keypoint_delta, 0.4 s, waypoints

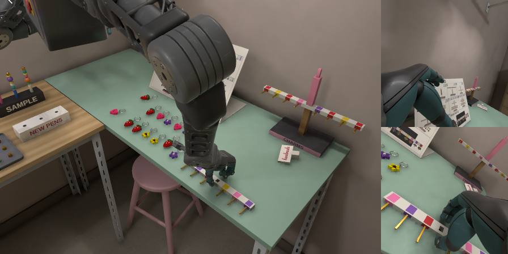R 85 699 647, 0 100 1, 71 -1 70, 38, tips 15 21 124, 24 73 125, 6 73 126, -10 40 66. L -274 414 1206, 57 52 -63, -82 38 -43, 96, tips 15 12 123, 21 -106 124, 4 -106 125, -13 -107 122. Base. Camera 724, 0 61 79, 100 0 0

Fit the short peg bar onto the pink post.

R500520500503500505495500497t500505500i500495500m500494500r500500500 L500500500 B500500500
